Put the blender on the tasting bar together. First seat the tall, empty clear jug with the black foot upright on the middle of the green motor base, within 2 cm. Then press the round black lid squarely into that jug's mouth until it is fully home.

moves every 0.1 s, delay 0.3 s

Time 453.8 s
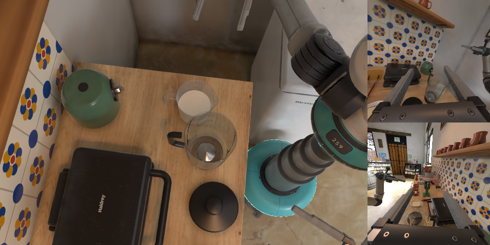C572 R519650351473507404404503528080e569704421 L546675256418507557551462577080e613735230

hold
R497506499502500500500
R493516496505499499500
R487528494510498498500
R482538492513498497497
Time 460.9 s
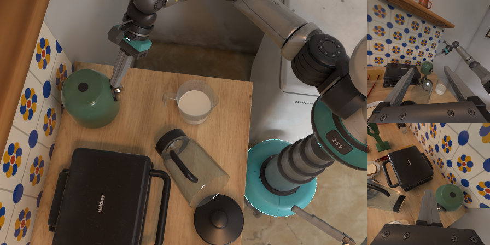C572 R459698339459576450423500564000e532683405 L546675256418507557551462577080e613735230

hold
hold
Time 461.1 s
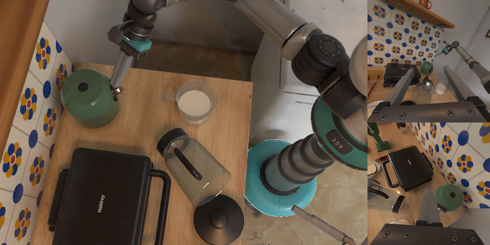C572 R459698339459576450423500564000e532683405 L546675256418507557551462577080e613735230

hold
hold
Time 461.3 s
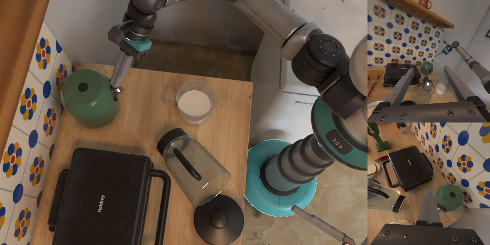C572 R459698339459576450423500564000e532683405 L546675256418507557551462577080e613735230

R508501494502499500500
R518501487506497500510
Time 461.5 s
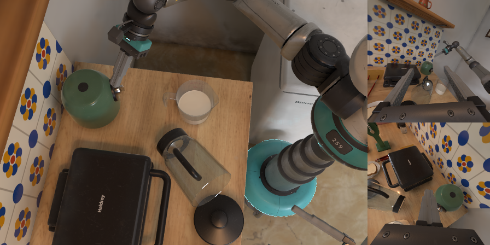C572 R459698339459576450423500564000e532683405 L546675256418507557551462577080e613735230

R528502479509495501506
R535502474511494501504
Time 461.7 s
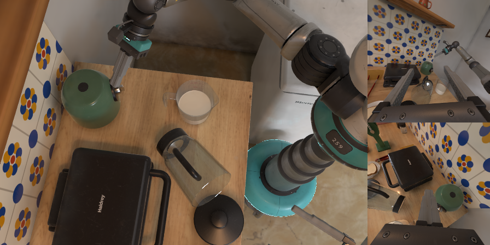C572 R460698339459576451423500564000e532683405 L546675256418507557551462577080e613735230

R539503472512494501500
R540503470513493501505
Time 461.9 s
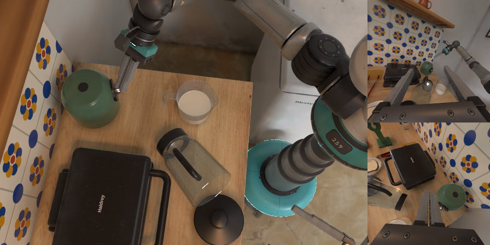C572 R465698335460579454421496562007e532683404 L546675256418507557551462577080e613735230

R540504469514493502500
R539505469514493502500
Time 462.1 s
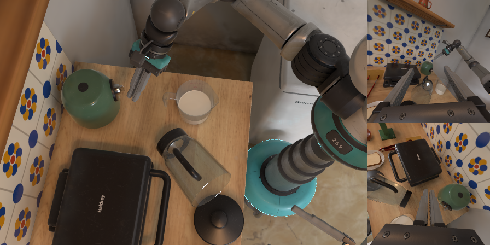C572 R473699330461582459419490557003e531683403 L546675256418507557551462577080e613735230

R540507468514493502500e479486468
R538508468514493503506
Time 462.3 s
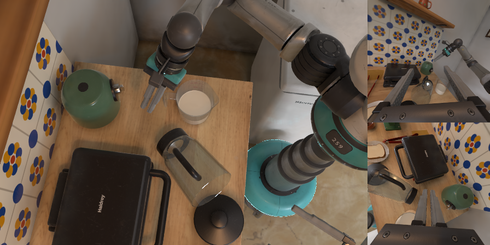C572 R482700323462586466416483551007e528681400 L546675256418507557551462577080e613735230

R538509468514493504500
R537512468514493504505
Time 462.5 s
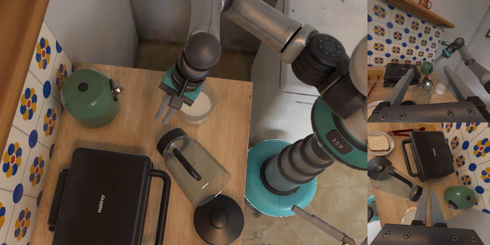C572 R491701316461588473414476545007e523679394 L546675256418507557551462577080e613735230

R535514468514493505500e488476445
R534517468514493506508e496467443
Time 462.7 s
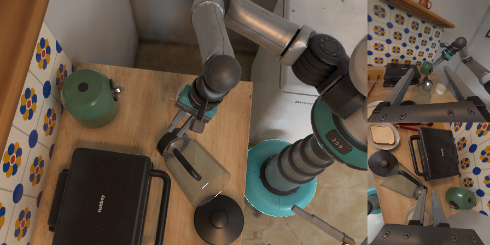C572 R499703309460590481413469537013e518676386 L546675256418507557551462577080e613736230

R530518471514494508500e504464441
R526520474513495510510e512465439
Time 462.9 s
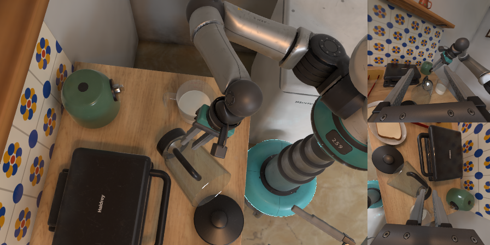C572 R507706302457590489412462529018e514672374 L546675256418507557551462577080e613735230

R519518482511498512500e516471444
R513513491510500514500e517479452
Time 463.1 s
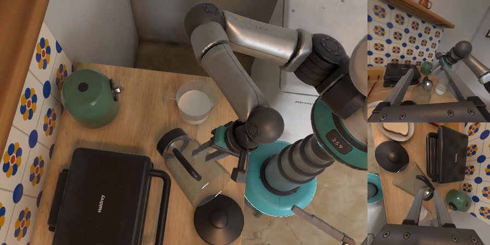C572 R514710295453588496413454520026e513665361 L546675256418507557551462577080e613735230

R504508501509501515500e518482463
R496505507508501515500e519483472
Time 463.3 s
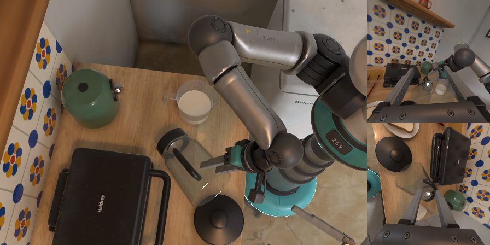C572 R519714290445583504417445512036e515657348 L546675256418507557551462577080e613735230

R488504510508501515500e517486477
R483505510508501515500e516491478
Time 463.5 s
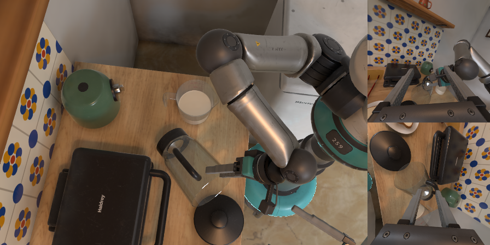C572 R521717289436576510424435508036e519652337 L546675256418507557551462577080e613735230

R481507509508501514500e515494478
R481508507507500512500e514497479
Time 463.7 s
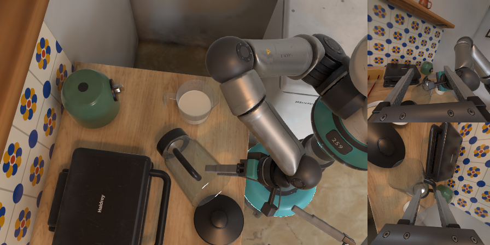C572 R519718291428567515433426504036e523648330 L546675256418507557551462577080e613735230

R485506505505500510500e509501484
R490504503504500506500
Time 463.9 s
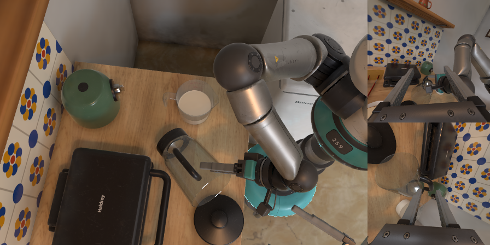C572 R515719294420557520442419500036e527646325 L546675256418507557551462577080e613735230

R495503502502500503500
hold
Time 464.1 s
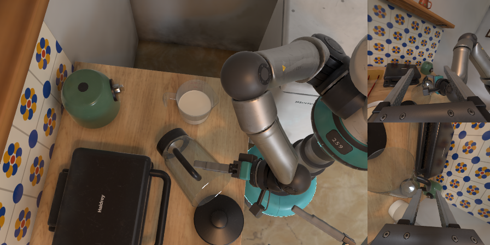C572 R511721295416549523449414496036e530645320 L546675256418507557551462577080e613735230

hold
hold
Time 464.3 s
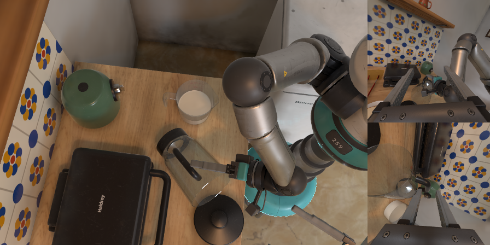C572 R509722296414545524452412494036e530647318 L546675256418507557551462577080e613736230

R494504502501499499500
R487508505502498499500
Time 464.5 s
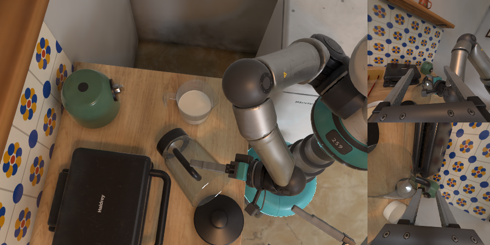C572 R509722296414544524453412494036e530647318 L546675256418507557551462577080e613735230

R483510507
R483510506501499499500
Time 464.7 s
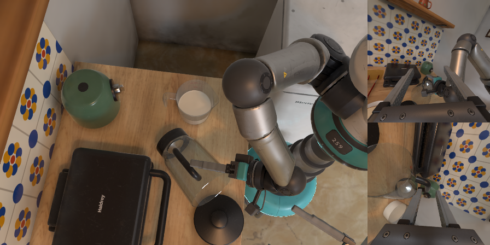C572 R509722296414544524453412493036e530647318 L546675256418507557551462577080e613735230

R483510505
R484509504
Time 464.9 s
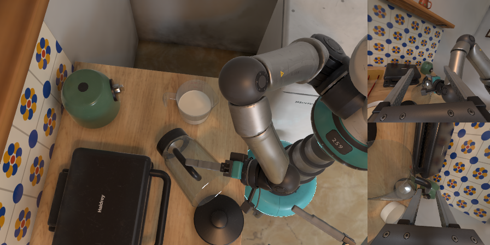C572 R506724297414545523452412491036e529648319 L546675256418507557551462577080e613735230

R486507504
R489505503
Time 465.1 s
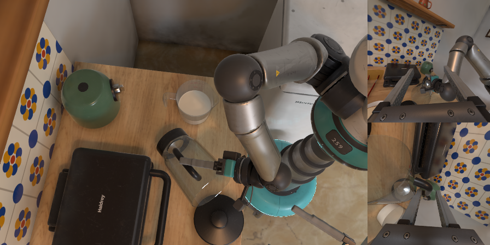C572 R502726299414545523452413491036e527649321 L546675256418507557551462577080e613735230

R494503502
hold
